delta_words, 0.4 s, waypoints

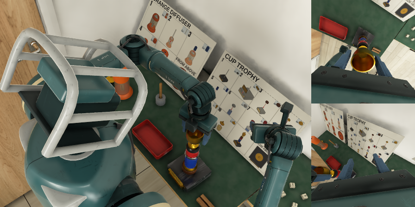R 330 906 599, 4 68 73, 100 0 -5, 59. L 129 984 616, 1 100 0, 78 0 -63, 68. Base. Camera 2021, 0 80 60, 100 0 0

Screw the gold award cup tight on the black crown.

L left 2 away 1 ccw 51 B500500500
